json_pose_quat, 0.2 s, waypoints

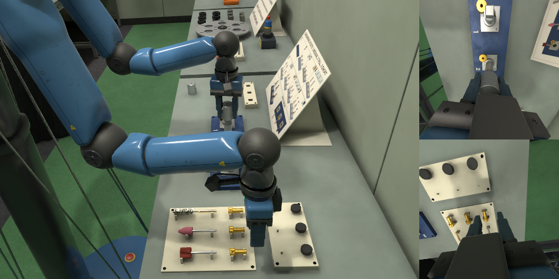R 443 -426 118, 0 0 -100, -26 -97 0, 36. L 515 27 145, 0 0 -100, 91 -42 0, 38. Base. Camera 257 -886 707, 17 80 -57, 97 -24 -5
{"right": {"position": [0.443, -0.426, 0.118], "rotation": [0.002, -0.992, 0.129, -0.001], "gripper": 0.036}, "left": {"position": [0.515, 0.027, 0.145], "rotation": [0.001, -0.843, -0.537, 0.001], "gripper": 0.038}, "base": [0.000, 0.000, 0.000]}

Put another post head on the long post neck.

{"left": {"position": [0.516, 0.026, 0.143], "gripper": 0.028}}
